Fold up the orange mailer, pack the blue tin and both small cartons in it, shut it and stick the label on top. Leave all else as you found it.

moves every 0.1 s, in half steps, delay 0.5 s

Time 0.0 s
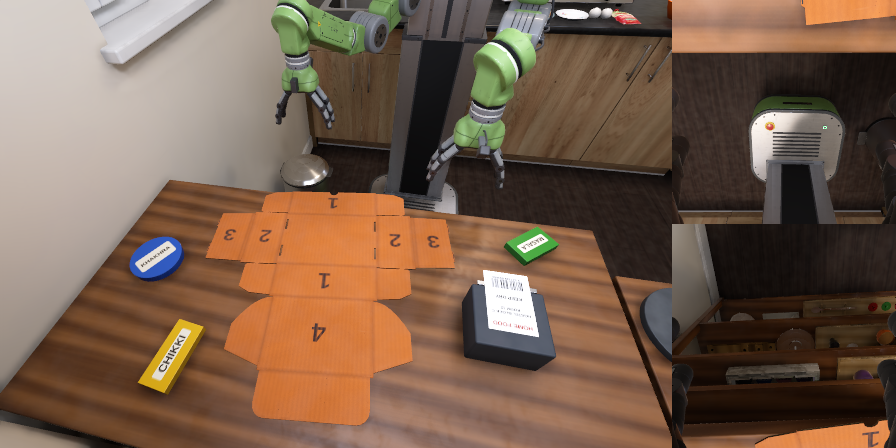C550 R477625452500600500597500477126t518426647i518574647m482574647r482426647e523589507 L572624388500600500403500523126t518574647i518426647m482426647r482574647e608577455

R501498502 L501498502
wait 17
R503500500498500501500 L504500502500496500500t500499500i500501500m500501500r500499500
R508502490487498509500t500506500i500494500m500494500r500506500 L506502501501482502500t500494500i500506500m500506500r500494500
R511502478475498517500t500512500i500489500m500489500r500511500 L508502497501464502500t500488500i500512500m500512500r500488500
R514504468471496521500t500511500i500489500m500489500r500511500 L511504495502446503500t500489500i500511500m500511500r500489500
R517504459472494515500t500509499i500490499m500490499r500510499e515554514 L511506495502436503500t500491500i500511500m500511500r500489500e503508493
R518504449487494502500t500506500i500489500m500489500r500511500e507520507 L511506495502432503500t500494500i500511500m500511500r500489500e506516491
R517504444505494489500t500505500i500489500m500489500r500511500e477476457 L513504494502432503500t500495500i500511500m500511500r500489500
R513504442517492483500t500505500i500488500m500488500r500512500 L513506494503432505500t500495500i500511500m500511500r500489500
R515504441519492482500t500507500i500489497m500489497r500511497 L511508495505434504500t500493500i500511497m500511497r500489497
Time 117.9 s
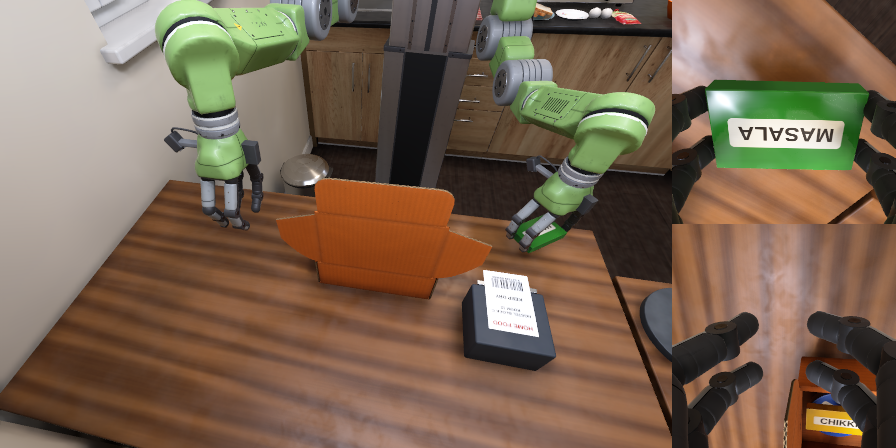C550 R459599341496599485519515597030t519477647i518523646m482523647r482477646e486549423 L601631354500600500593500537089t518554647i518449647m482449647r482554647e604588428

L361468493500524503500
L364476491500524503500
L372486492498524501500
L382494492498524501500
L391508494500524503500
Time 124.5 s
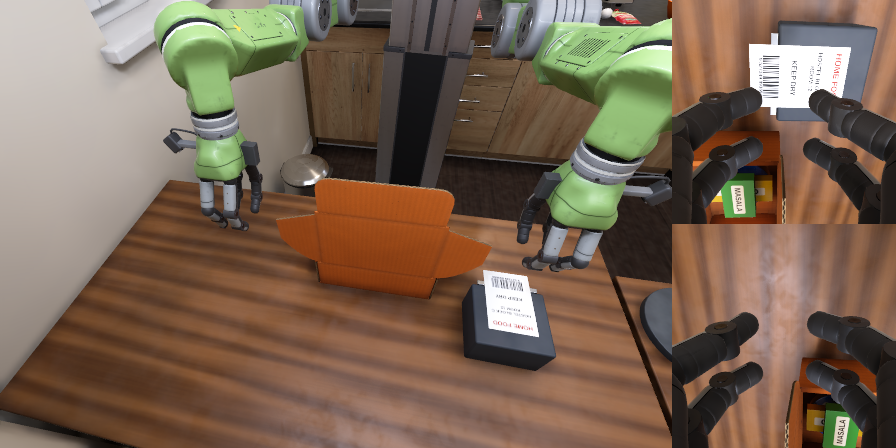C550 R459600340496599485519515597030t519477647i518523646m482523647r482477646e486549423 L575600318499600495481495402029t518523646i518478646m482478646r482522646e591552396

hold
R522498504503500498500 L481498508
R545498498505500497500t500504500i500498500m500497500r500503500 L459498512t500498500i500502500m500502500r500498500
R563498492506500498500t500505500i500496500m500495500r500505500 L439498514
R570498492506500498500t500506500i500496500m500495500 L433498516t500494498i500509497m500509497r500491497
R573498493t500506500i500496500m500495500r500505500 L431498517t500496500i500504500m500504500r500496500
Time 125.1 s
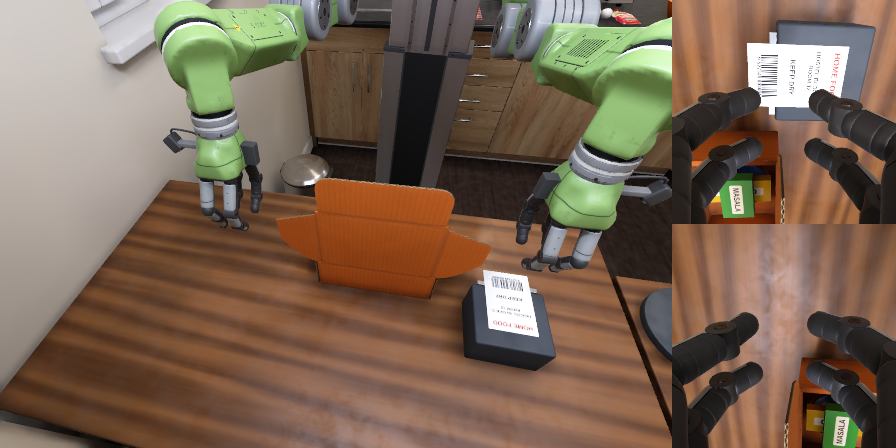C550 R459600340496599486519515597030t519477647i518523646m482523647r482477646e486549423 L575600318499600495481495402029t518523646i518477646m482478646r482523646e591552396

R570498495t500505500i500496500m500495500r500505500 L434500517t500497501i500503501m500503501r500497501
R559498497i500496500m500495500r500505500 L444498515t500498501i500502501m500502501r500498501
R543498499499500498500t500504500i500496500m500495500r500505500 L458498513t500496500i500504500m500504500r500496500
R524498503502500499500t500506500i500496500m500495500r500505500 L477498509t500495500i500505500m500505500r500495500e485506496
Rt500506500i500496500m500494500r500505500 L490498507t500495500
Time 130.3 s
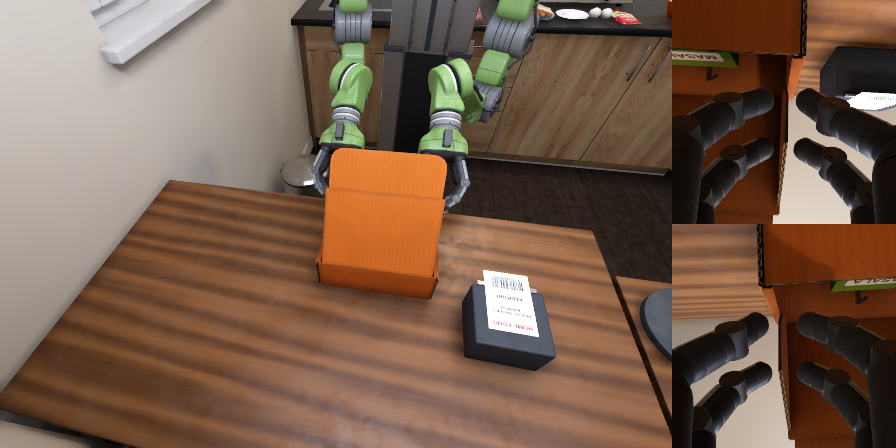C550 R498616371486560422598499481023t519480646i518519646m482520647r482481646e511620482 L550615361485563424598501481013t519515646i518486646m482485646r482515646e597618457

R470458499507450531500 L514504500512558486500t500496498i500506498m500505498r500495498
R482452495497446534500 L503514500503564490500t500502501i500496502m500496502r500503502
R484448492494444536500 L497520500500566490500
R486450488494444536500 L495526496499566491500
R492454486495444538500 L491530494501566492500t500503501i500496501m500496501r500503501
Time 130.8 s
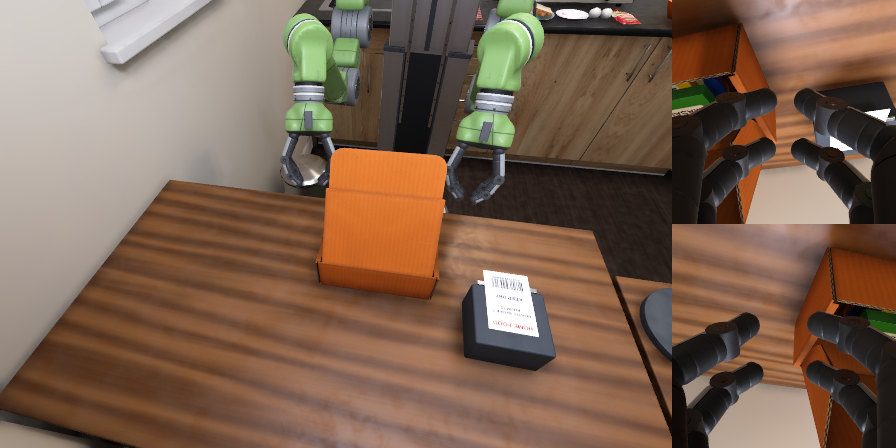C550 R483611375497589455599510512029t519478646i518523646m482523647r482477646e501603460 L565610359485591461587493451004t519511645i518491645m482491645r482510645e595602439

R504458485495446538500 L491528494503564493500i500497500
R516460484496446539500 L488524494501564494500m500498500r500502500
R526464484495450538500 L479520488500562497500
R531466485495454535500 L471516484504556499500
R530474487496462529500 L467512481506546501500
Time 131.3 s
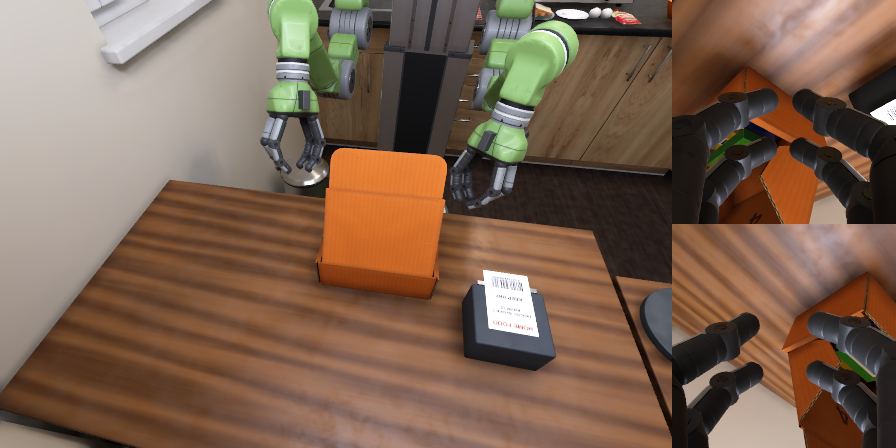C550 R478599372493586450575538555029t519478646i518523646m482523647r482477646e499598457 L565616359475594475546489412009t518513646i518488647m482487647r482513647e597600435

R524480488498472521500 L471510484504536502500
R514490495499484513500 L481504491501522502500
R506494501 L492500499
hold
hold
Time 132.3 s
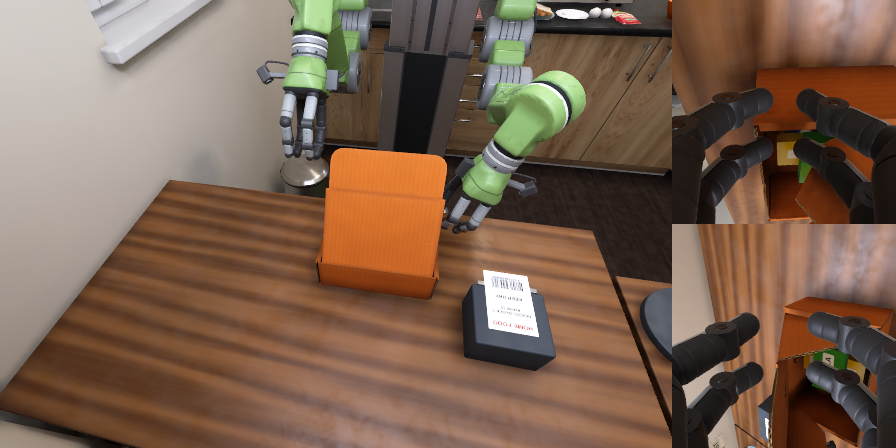C550 R486588366488580441515560579029t519478646i518523646m482523647r482477646e503594455 L556623354469595499481493402014t518515647i518485647m482485647r482515647e594592424

hold
hold
L501498502
R510496498m500499500r500501500 L501504502
R532494487502498499500t500505499i500493498m500492498r500507498 L500514503500498500500
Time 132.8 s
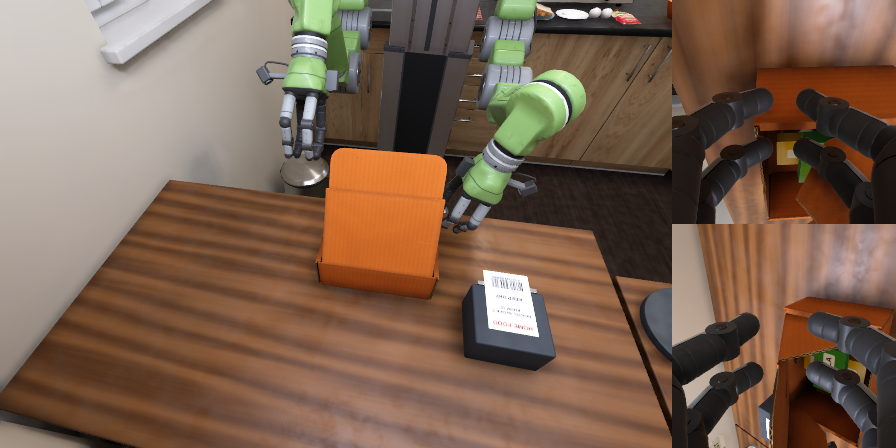C550 R486588366488580441515560579029t519478646i518523646m482523647r482477646e503594454 L555623354469595499481493402014t518515647i518485647m482485647r482515647e594592424

R557492480504498499500t500501500i500499500m500498500r500501500 L500524503
R581494480t500503499i500495499m500495499r500505499 L501526502
R596496484500498500500t500508498i500489497m500489497r500512497 L501524502
R602500485497498500500t500503501i500498501m500497501r500502501 L501528502
R601500483496500501500t500502502i500499502m500499502r500501502 L501530502
R598502480496500501500t500498501i500503501m500502501r500498501 L500530500
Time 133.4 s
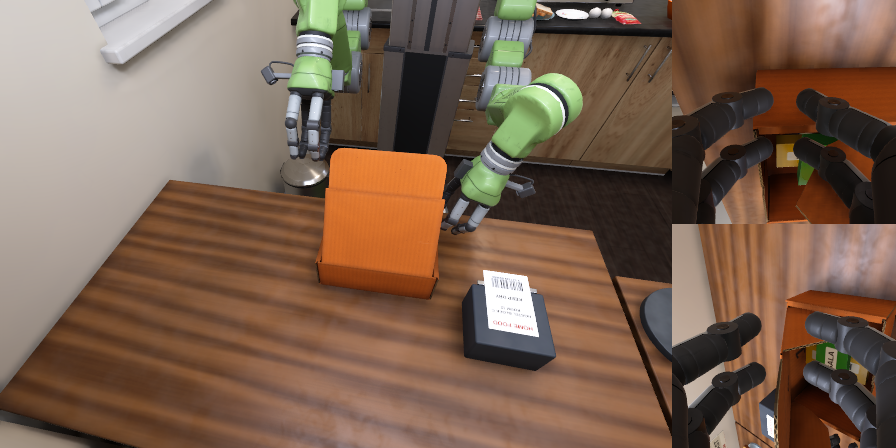C550 R492587363489581442515559580023t519480646i518519645m482519646r482481646e506592452 L555626354469595499482493402014t518515647i518485647m482485647r482515647e594594424

R594502480t500508497i500488496m500488496r500512496 Lm500498503e500502510
R585502482497500500500t500502500i500499500m500499500r500501500
R573502485496500501500t500503499i500497499m500496499r500504499 Lm500498504
R558502489t500498501i500504502m500505502r500496502
R539500492t500498501 Lm500496505
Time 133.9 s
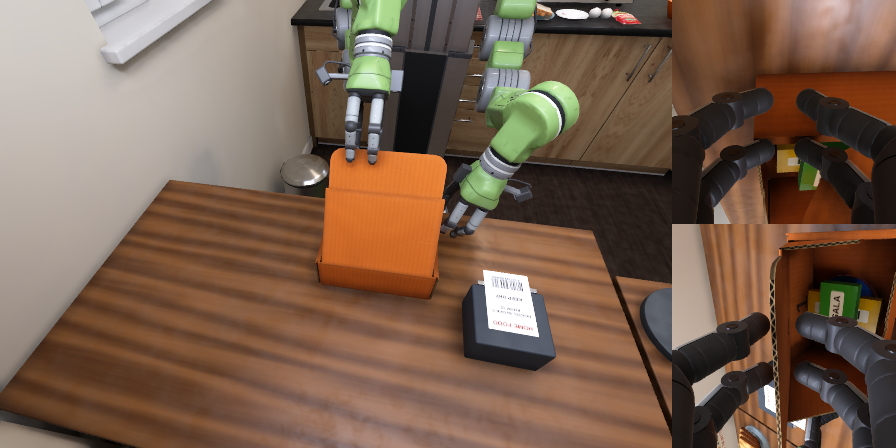C550 R517586359489580441514560579016t519484647i518516646m482515647r482485646e518591449 L555627354467594498482492402014t518515647i518485647m482486644r482515646e594595424

R518500495499500498500 Lm500495505
Lm500494506r500500502
Lm500493506
Rt500505500i500496500m500495500r500505500 Lm500492506
L498530501r500501501
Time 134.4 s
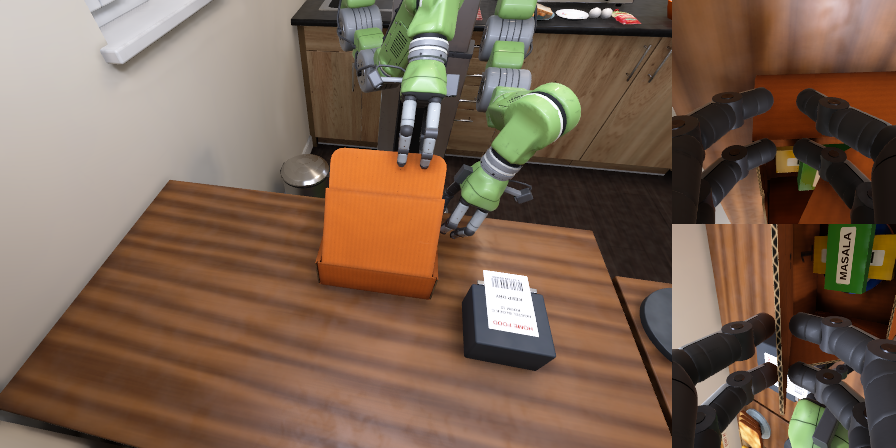C550 R535586356488578439514562577010t519487646i518513646m482512646r482487646e527590448 L555627354466594498481492402014t518515647i518485647m482488644r482515646e594595424

Rt500505500i500496500m500495500r500505500 Lm500491505r500501500
Rt499500500i500496500m500495500r500506500 Lm500490505
Rt500499500i500496500m500495500r500506500 Lm500489505
Ri500496501m500499500r500501500 Lm500488505
Rt500504499i500496499m500495498r500507497
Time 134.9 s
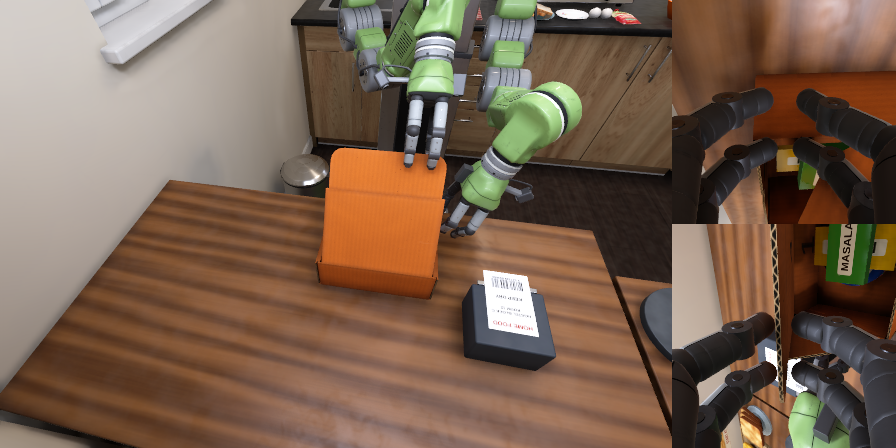C550 R536586356489578439514563577005t519489647i518511646m482510647r482489647e527590448 L556627354466594499481492402014t518515647i518485647m482488646r482514647e595595424

Rt500512495i500486493m500484492r500518491 Lm500487506r500501500
Rt500518491i500476485m500474485r500528484 Lm500486506
Rt500519490i500473483m500471482r500531481 Lm500486506
Ri500474484 Lm500485506
Rm500472483r500530482 Lm500484506
hold
Lm500483506
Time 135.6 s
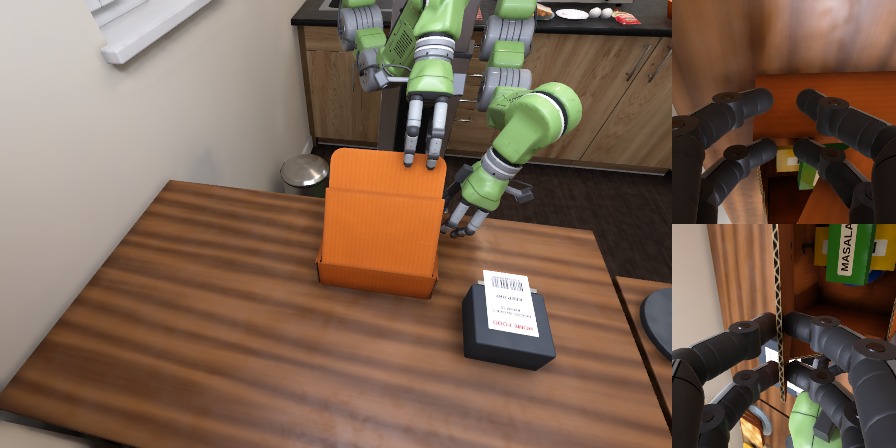C550 R535586356489578439514562577000t519492646i518506646m482506646r482493647e527590448 L555627354466594499481492402014t518515647i518485647m482488645r482515647e594595424

Lm500483507
R495502496 Lm500482507
hold
R495502496 Lm500481507
hold
Lm500480507
R495504496497500500500 Lm500479507
R495506496475500506500
R495508496446500511500 Lm500478508
R496510501438500512500 Lr500499500
R496510501441500510500 Lr500499500
R496510498445500509500t500519489i500476486m500473484 Lm500477507
R494512499447500508500 Lm500476507
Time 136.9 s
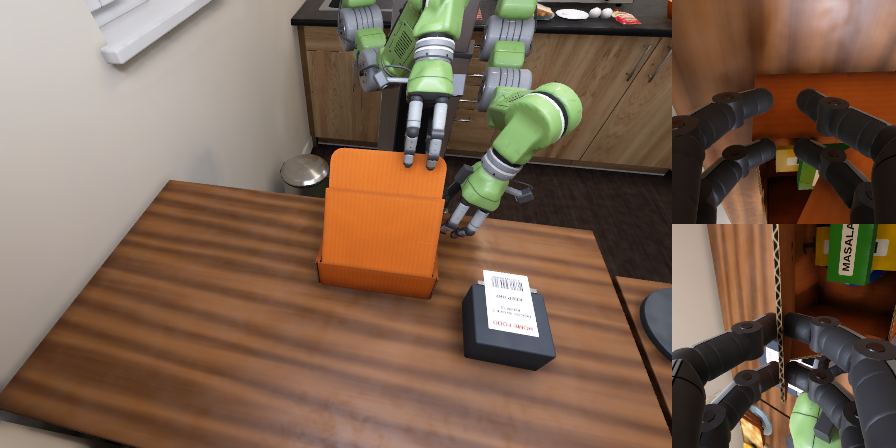C550 R535586355489577437514564575000t518493646i518506646m482506646r482493647e527593450 L555627354466594499482492402014t518515647i518485647m482487645r482515647e594595424

R495518503451500507500 Lr500501500
R497522507456500507500 Lm500475507
R496524508463502506500
R497524507472500505500
R497528507482500503500t500521488i500478487m500474485r500532480 Lm500474506
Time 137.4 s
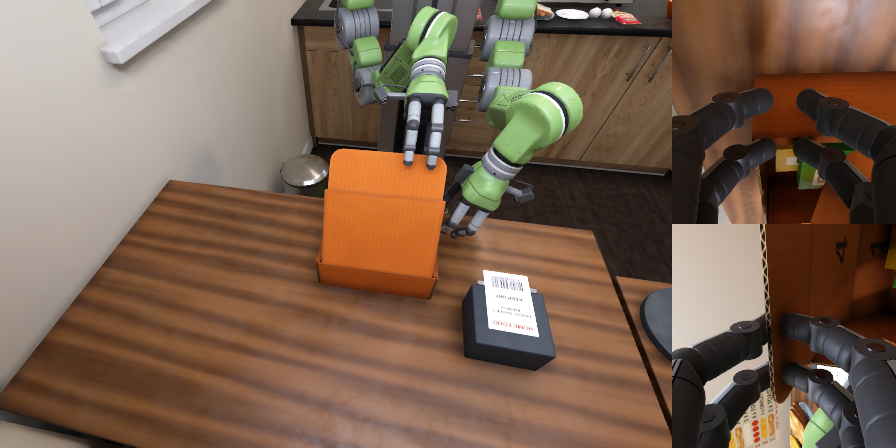C550 R535587355483537409506593536000t518491647i518505645m482505646r482492648e524613470 L556627354466594499482492402014t518515647i518485647m482487646r482514647e594594424

R499532508490500502500 Lm500473506
R499538506
R496542501 Lm500472507
R495542496502500499500
R495542493506500498500
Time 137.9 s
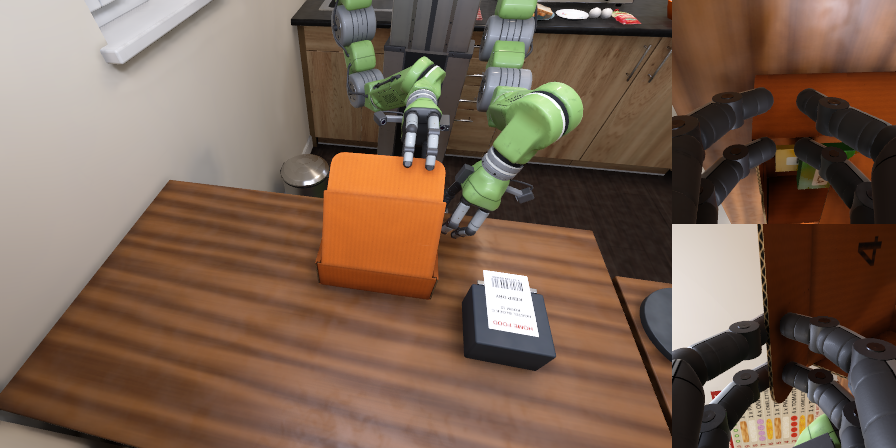C550 R536591357482507402501600507000t518491647i518505645m482505646r482492648e520620483 L556627354466594499482492402014t518515647i518485647m482487646r482515647e594594424

R494544492 Lm500471507
R496544491506502498500
R495542489509502499500t500517490i500475485m500472482
R495542489513500498500t500513493i500478488m500476486r500524486 Lm500470506
R495542489518500497500t500505498i500491496m500490495r500510496
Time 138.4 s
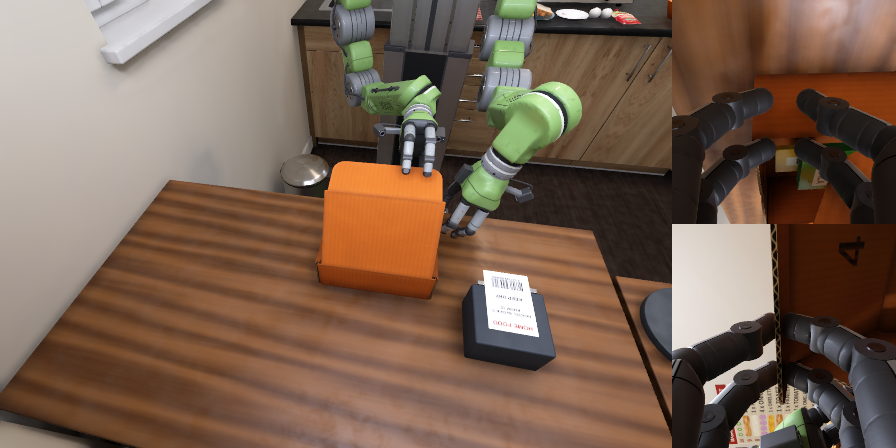C550 R536598359482503402500600503000t518493645i518505645m482505646r482493647e518622487 L555627354466594498482492402014t518515647i518485647m482487646r482515647e594595424

R495542489522502497500t500499500i500499499m500499499r500501500 Lm500469506
R494538487527502496500t500498501i500499499m500499499r500500501
R494536485529502497500t500497500i500498498m500498498r500500501
R494530485531502495500t500498500i500498498m500497498r500501501
R495528489535502495500t500497499i500499497m500499497r500499500 Lm500469507
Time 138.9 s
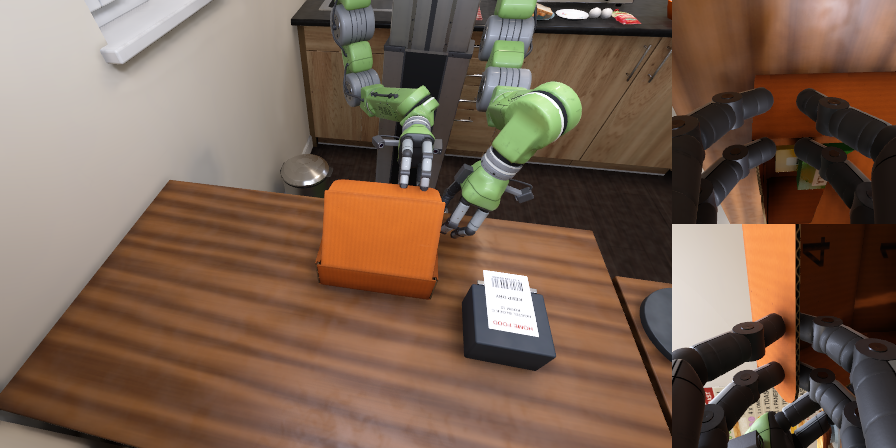C550 R536606358483509402502600508000t518494644i518508647m482508648r482492646e518622487 L555627354467594498482492402014t518515647i518485647m482487646r482515647e594595424

R494518492537502494500t500489501i500506497m500506497r500496499
R498508501537502494500t500484501i500514499m500515498r500488498 Lm500469506
R504492524540500494500t500481501i500518500m500518499r500481498
R508472546544500493500t500484500i500517500m500517500r500477498
R507442541552500490500t500488500i500511500r500480498
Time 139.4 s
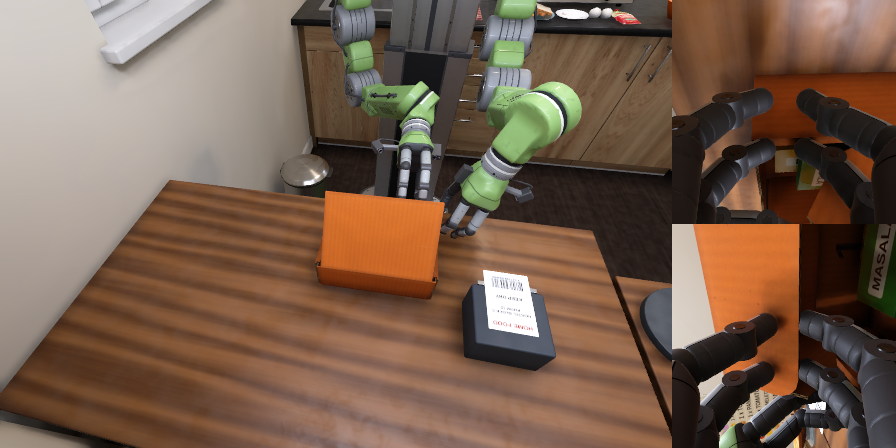C550 R535613357483528405505596528008t518490645i518514648m482514648r482484648e520620482 L555627354467594498482492402014t518515647i518485647m482487645r482515647e594595424

R504418524561500489500t500495500r500486499 Lm500471507
R502404503562500488500t500498500r500500501
R501402492558500489500t500501500r500507502 Lm500471507
R497416475545500491500r500508502 Lm500472507
R494436460531500493500r500505501
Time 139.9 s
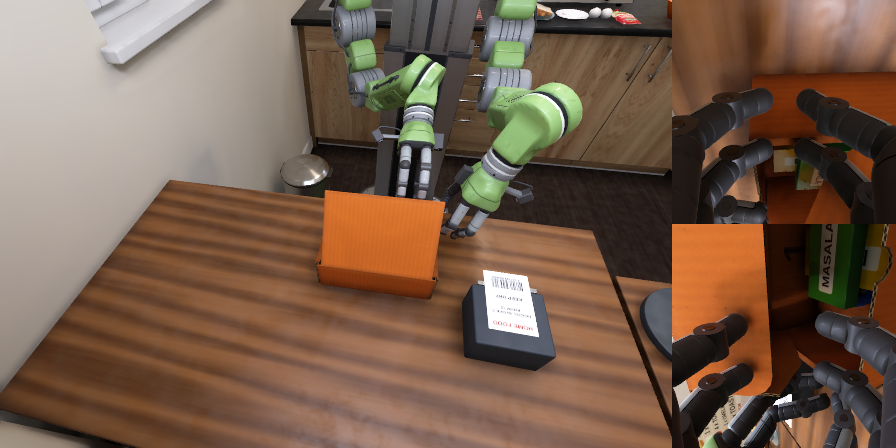C550 R536611363485559421510581558051t518465646i518533646m482533646r482463645e523613472 L555627353467594498482492402014t518515647i518485647m482485645r482515647e594594424

R493466469519500496500t500501500
Lm500473507
Rr500501500
R498502501
R498502497 Lm500474507
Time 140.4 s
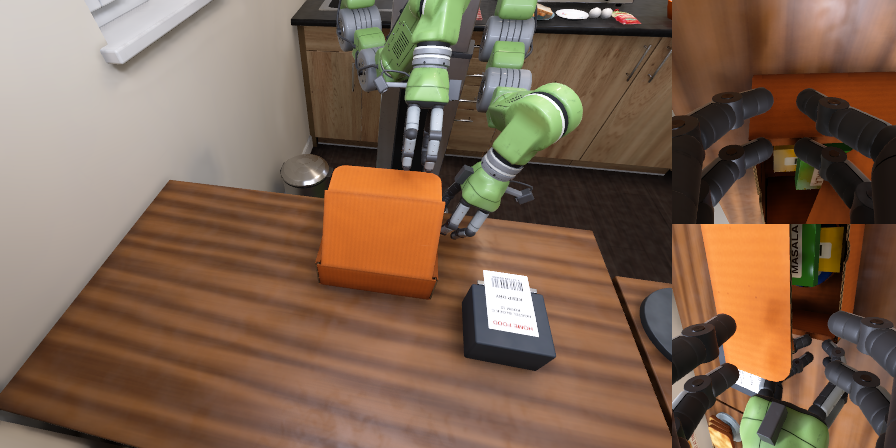C550 R536590362492589455516546588057t518463646i518536646m482536646r482462646e527582444 L555627353466594499482492402014t518515647i518485647m482485645r482515647e594594424

R493512469504500499500
R487522440510500498500
R489530446
R493530473
R498534497
